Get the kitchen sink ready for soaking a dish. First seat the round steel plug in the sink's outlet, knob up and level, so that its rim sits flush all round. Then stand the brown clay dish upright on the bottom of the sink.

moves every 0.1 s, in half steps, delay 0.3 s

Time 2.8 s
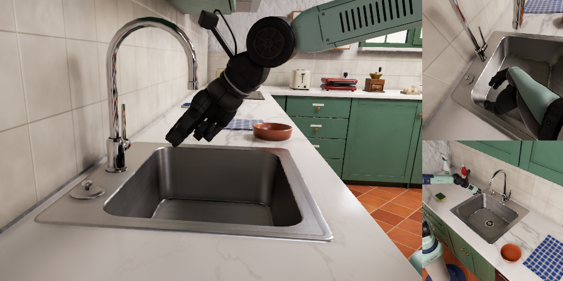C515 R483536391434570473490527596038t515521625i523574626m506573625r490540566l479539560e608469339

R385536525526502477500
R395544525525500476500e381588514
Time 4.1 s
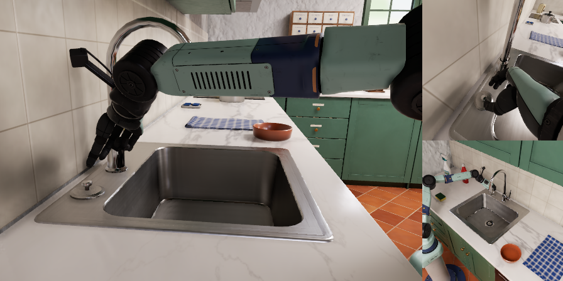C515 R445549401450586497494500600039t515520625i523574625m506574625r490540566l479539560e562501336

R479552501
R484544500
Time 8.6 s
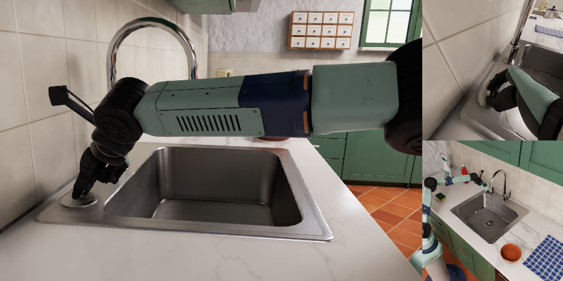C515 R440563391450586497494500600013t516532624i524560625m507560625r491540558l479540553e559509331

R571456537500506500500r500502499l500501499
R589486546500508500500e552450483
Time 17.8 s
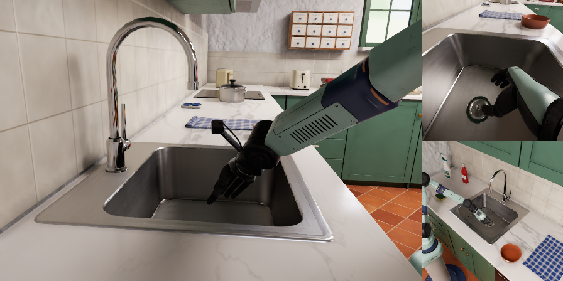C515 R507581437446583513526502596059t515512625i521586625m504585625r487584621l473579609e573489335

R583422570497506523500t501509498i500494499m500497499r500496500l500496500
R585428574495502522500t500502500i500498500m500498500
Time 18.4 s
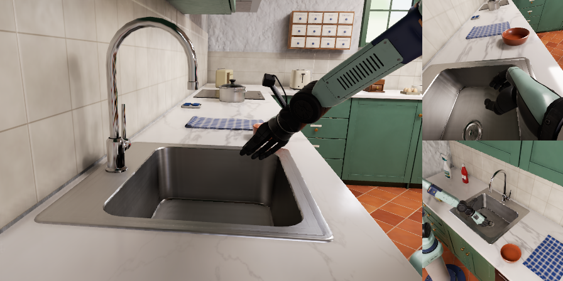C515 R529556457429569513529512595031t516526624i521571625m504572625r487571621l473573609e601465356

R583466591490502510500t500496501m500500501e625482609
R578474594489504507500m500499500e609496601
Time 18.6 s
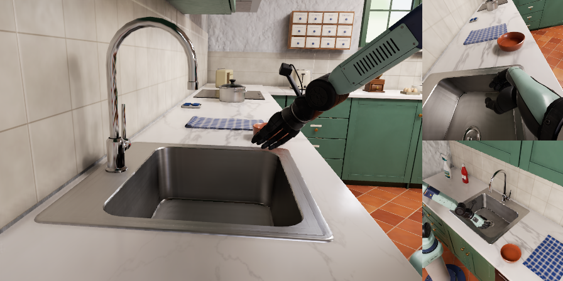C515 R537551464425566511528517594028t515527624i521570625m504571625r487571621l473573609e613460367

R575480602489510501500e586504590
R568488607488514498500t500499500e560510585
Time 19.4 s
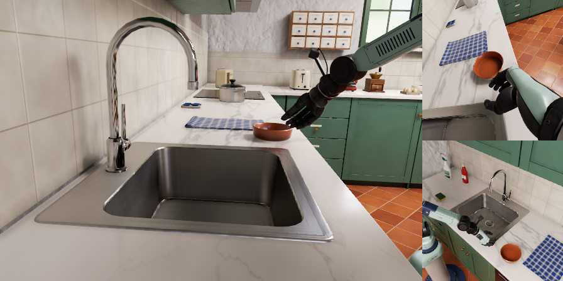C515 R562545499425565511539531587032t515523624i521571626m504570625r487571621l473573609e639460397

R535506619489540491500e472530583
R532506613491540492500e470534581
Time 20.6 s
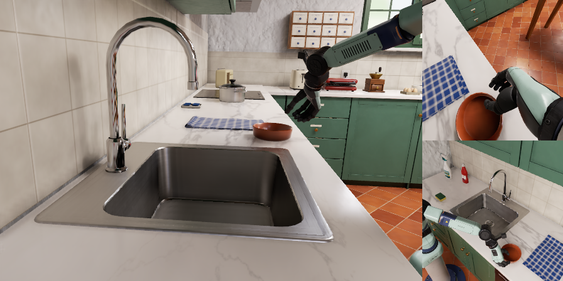C515 R576547539441575531574534557033t515523624i521571626m504570625r487571621l473573609e632470427

R482552509
R488552506
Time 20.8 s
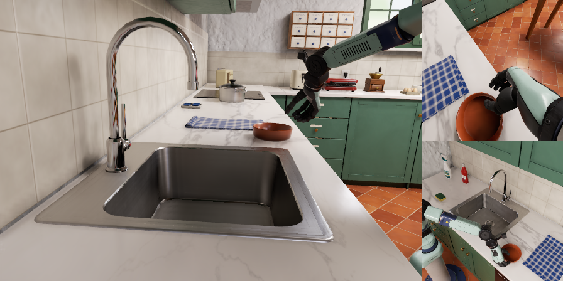C515 R576549540441575531574534557033t515523624i521571626m504570625r487571621l473573609e632470427

R492542504
R497530500
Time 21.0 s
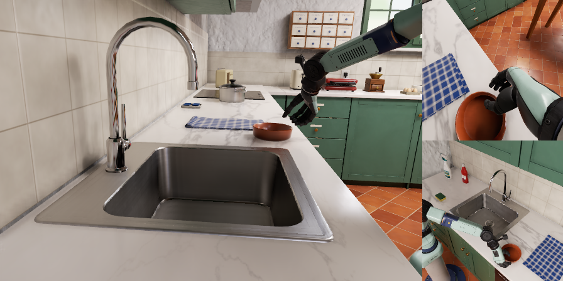C515 R574553540441575531574535557033t515523624i521571626m504570625r487571621l473573609e631471429

R499524502
hold
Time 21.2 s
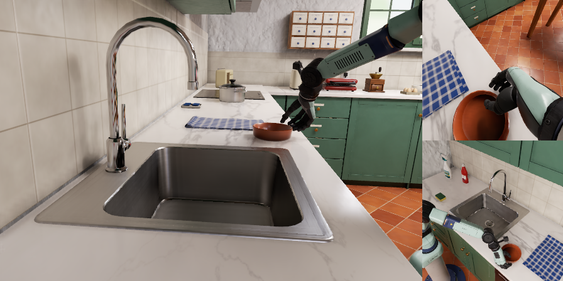C515 R573558541441575531574535557033t515523624i521571626m504570625r487571621l473573609e628473432

hold
hold
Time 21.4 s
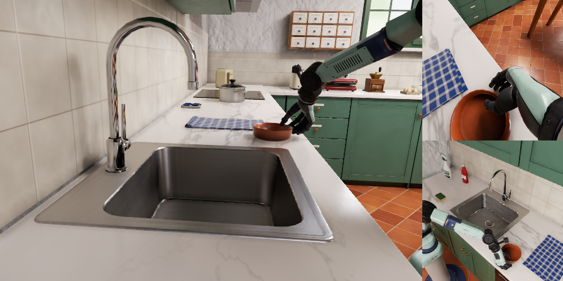C515 R573561541441575531574534557033t515523624i521571626m504570625r487571621l473573609e628474433

Rt500505500i500494500m500495500r500495500l500496500
hold
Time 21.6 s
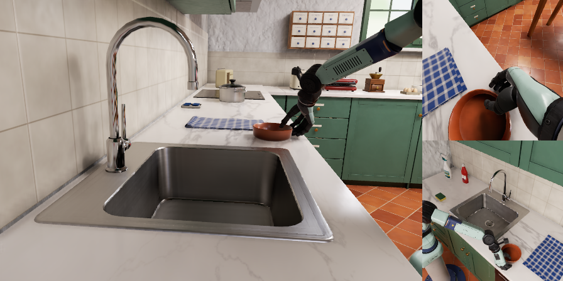C515 R573561541441575531574534557033t515523624i521571626m504570625r487571621l473573609e628474433

Rt500505500i500494500m500495500r500495500l500495500
Rt500505500i500494500m500495500r500495500l500495500
Rt500504500i500494500m500495500r500495500l500495500
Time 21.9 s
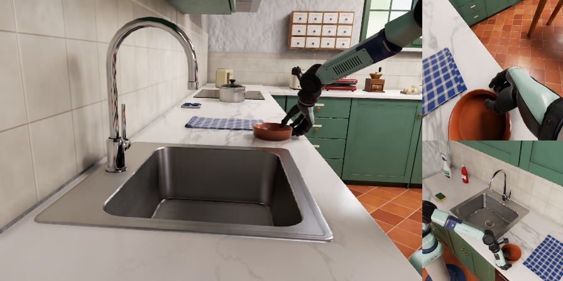C515 R573561541441575531574534557025t515527624i521566626m504567625r487567622l473570609e628474433

Rt500504500i500493500m500495500r500495500l500494500
Rt500504500i500493500m500495500r500495500l500494500
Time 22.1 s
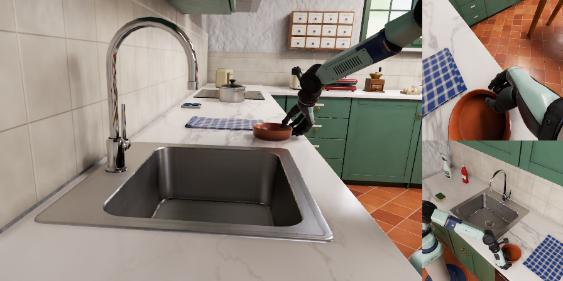C515 R573561541441575531574534557019t515529624i521563626m504564625r487565622l473567610e628474433

Rt500505500i500493499m500495500r500495500l500494500
Rt500505500i500494499m500499500r500495500l500494500
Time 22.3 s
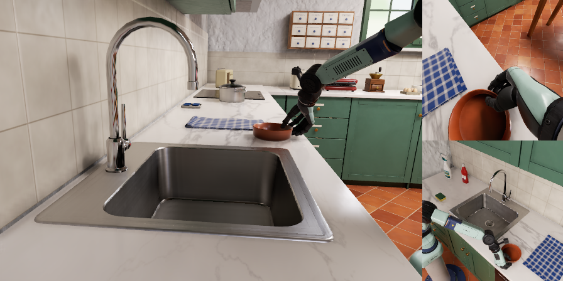C515 R573561541441575531574534557014t515531624i521560626m504561625r487562622l472564610e628474433

Rt500505500i500498500m500501500r500495500l500494500
Rt500502500i500499500m500499500r500494500l500494500
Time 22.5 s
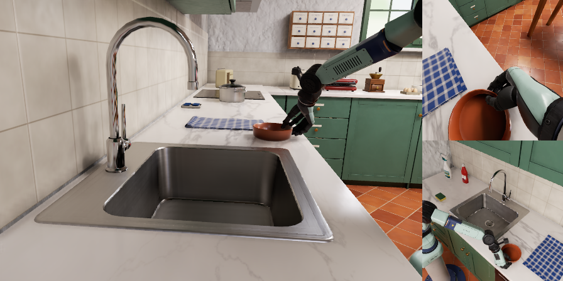C515 R573561541441575531574534557007t515535625i521555626m504558625r487558622l472559610e628474433

Rt501515494i499491496m500495498r500494500
Rt503529486i498483492m501491496
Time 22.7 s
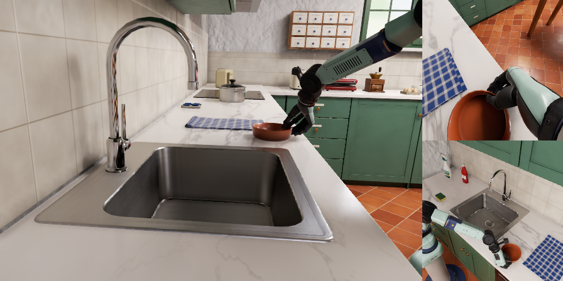C515 R573561541441575531574534557004t515537625i521553626m504558625r487555622l472555610e628474433

Rt505538478i498477488m501489494
Rt506536479r501495497
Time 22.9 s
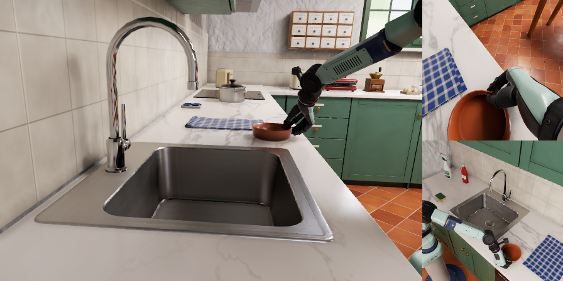C515 R573561541441575531574534557002t515538624i521553626m504557625r487551622l472552610e628474433

R501502498t507536479i501476488m500489495r502494497l500499500
hold
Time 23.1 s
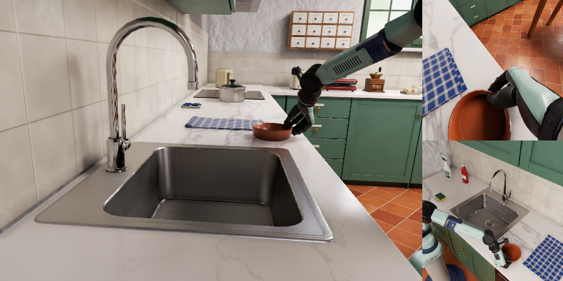C515 R572561541441575531574534557000t514539624i518553625m504556625r487550622l472552610e628474433

Rr501496498
hold
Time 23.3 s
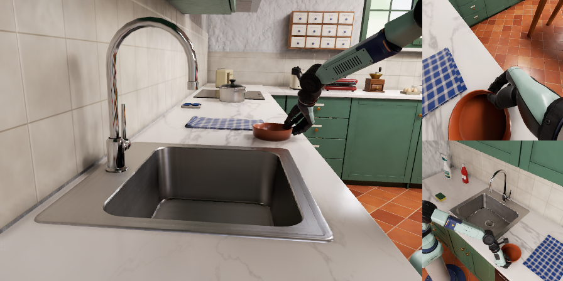C515 R573561541441575531574534557000t515540623i521553625m504556625r488549621l472551610e628474433

hold
R497482497
R492460494e510492488
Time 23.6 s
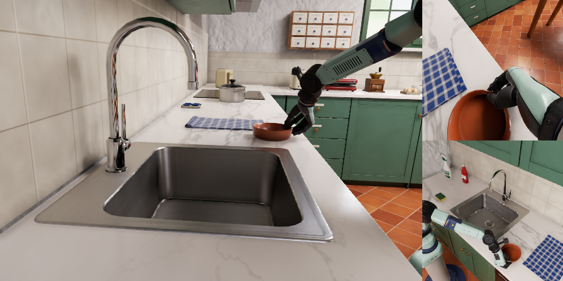C515 R573561541442575532575534557000t515540624i521552625m503555625r488549621l472551610e628474433

R475434480e507484475
R456424462500498503500
R434432439500496503500
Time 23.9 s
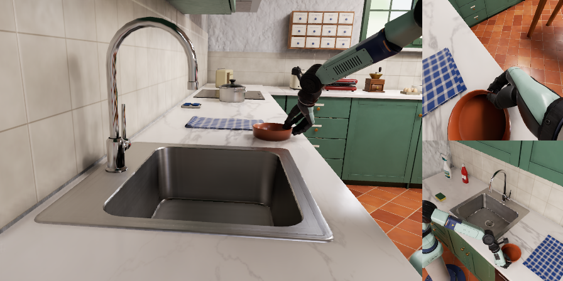C515 R572560541442575531575534557000t515540624i521552625m503556625r488549621l472551610e628473432

R422448424499496502500
R415468411500494500500
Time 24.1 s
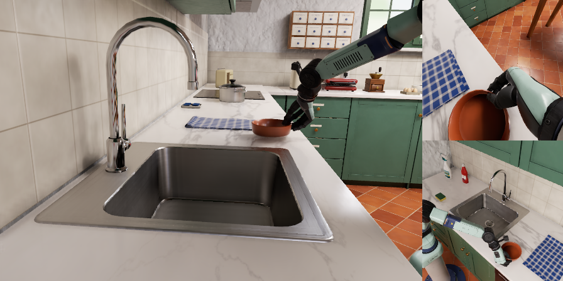C515 R570554539442575532575534557000t515540624i521552625m503556625r488548621l472551610e628471429

R416480404500494500500e480478455
R421492397500494500500e484482456
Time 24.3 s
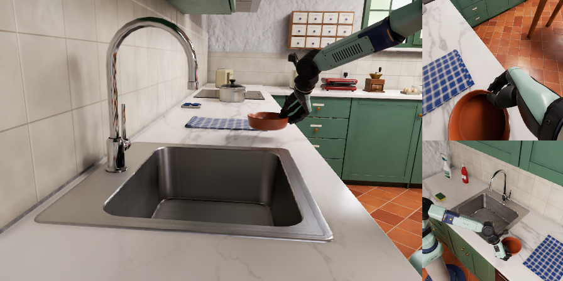C515 R566549535441574531574534558000t515540624i521552625m503556625r488548621l472551610e627470426

R425498396499494502500
R426506394499494502500
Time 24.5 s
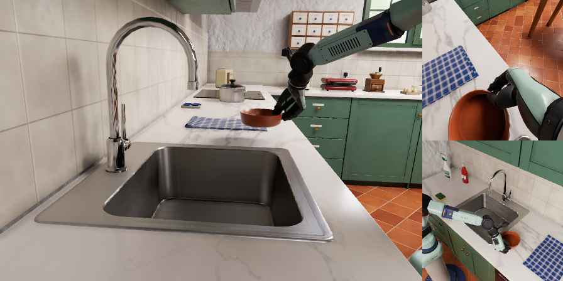C515 R558545527441574530573534559000t515540624i521552626m503556625r488548621l472551610e625467422

R430510392499494502500
R432516391
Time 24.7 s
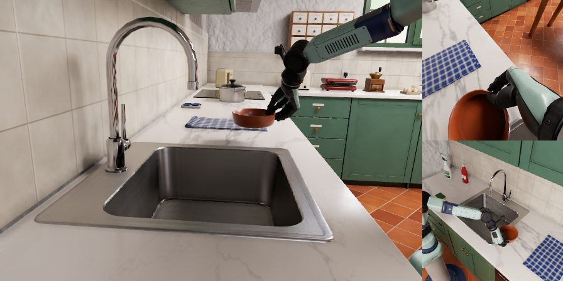C515 R549544516440575529572534561000t515540624i521552625m503556625r488548621l472551610e622465416

R433518392499496502500e483494476
R431526395499496502500
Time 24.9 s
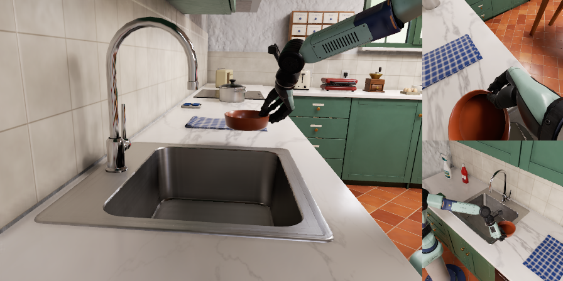C515 R544545508440574528571534562000t515540624i521552625m503555625r488548621l472551610e621464414

R428532401499496502500
R421546410
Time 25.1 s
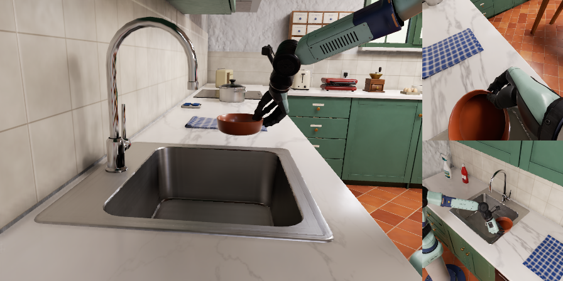C515 R537546498439574528570534563000t515540624i521552625m503555625r488548621l472551610e619463410

R418560423497498500500t507536479r500498499
R418576446e431532547
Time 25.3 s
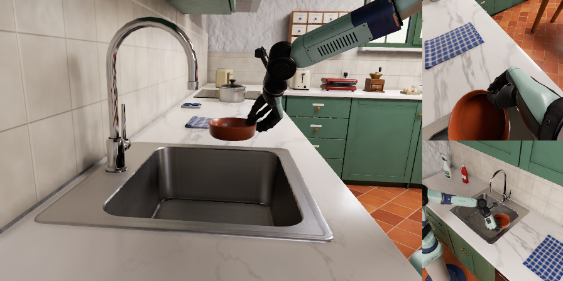C515 R529549486439574527569534564000t515540624i521552625m503556625r488548621l472551610e616463408

R421590464e423542554
R433598481e420548554
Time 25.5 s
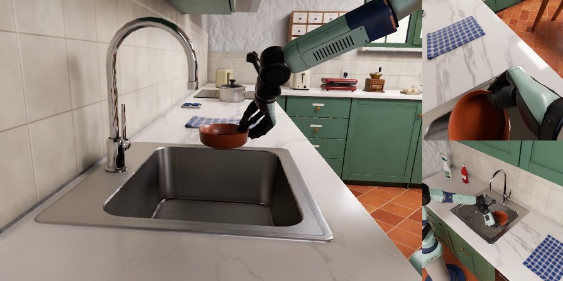C515 R522553478438574526569534564000t515540624i521552625m503556625r488548621l472551610e611464410

R444602490e414546530
R457602499499502502500e400536483
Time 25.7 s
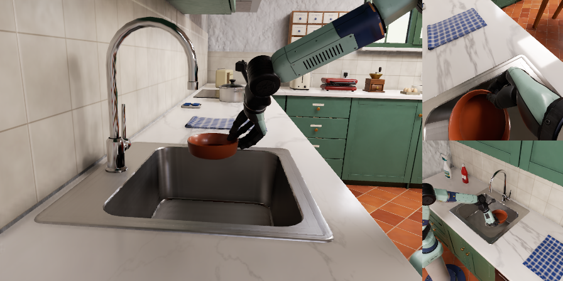C515 R516558474439575526569534564000t515540624i521552625m503556625r488549621l472551610e608466413

R466602498e387530439
R473596501e385532420
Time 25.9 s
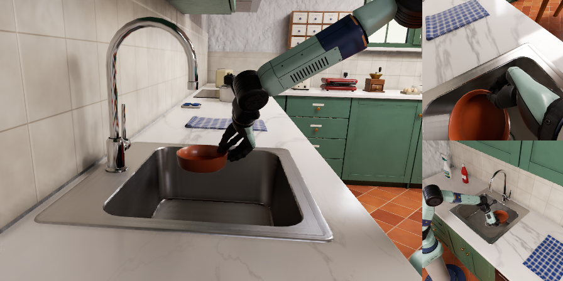C515 R509568472439575525568534564000t515540624i521552625m503556625r487549621l472551610e600470418

R480594502e392540423
R487586503e406546434
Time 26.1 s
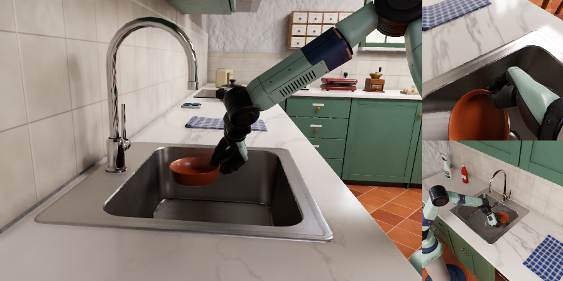C515 R505577472439575525569534564000t515540624i521552625m503556625r487548621l472551610e592474418

R493568502e429540451
R497548500e451532465
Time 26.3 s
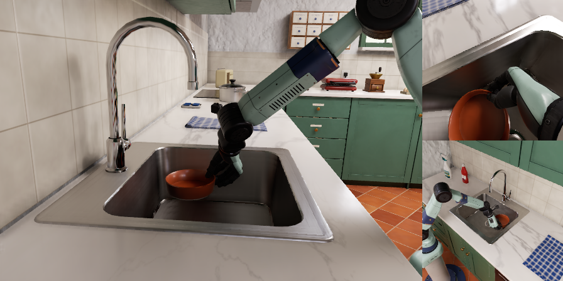C515 R502587472439575525569535564000t515540624i521552625m503556625r487549621l472551610e581477411

R500534500
R500524500502500501500
